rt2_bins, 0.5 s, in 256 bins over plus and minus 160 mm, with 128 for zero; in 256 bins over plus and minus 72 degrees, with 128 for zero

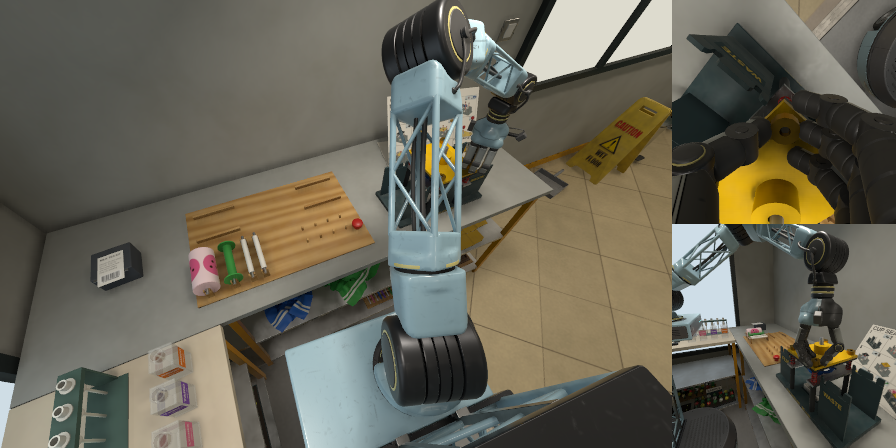R 573 -529 223, 0 0 -100, -72 70 0, 23, tips 0 -23 176, 30 15 177, 0 23 179, -30 15 177. Base. Head -19 53. Camera 11 178 889, 57 -20 -80, -33 -94 0

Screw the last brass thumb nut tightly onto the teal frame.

0 128 127 128 128 128 98 212 128 120 131 128 128 128 128 136 130 128 129 128 128 128 128 128 128
